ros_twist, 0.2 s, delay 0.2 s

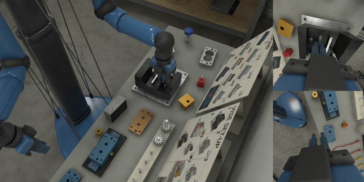R 336 -347 164, 17 31 -93, 99 -3 17, 16. L 452 192 81, 0 0 -100, -99 -14 0, 7. Base. Camera 838 -377 973, -40 41 -82, 77 63 -6

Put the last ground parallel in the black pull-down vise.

right_twist: {linear: {x: 0.000, y: 0.000, z: 0.000}, angular: {x: 0.00, y: 0.00, z: 0.00}}
right_gripper: {position: 0.016}
left_twist: {linear: {x: 0.002, y: 0.000, z: -0.007}, angular: {x: 0.00, y: 0.00, z: 0.00}}
left_gripper: {position: 0.000}
cmd_vel: {linear: {x: 0.000, y: 0.000}, angular: {z: 0.00}}
